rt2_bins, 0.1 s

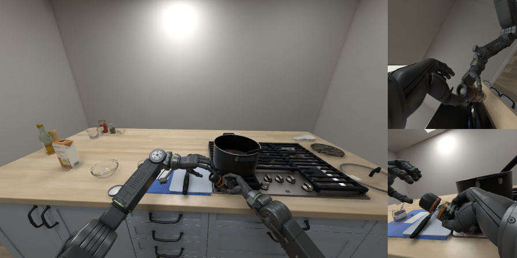R 593 -106 120, 38 81 -43, 89 -20 42, 36, tips 13 16 104, 17 64 105, 3 64 105, -11 63 102, -23 63 92. L 579 -23 188, 14 -76 -64, 29 65 -71, 51, tips 12 -7 105, 18 -71 106, 3 -71 105, -10 -72 102, -23 -73 92. Camera 148 4 544, 93 5 -36, 5 -100 0

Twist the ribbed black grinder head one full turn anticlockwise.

0 128 127 129 128 126 130 190 127 127 130 128 129 129 128 128 128 128 128 128 128 128 128 130 124 125 128 128 128 113 128 124 128 128 130 128 128 129 128 128 128 128 128 128 128
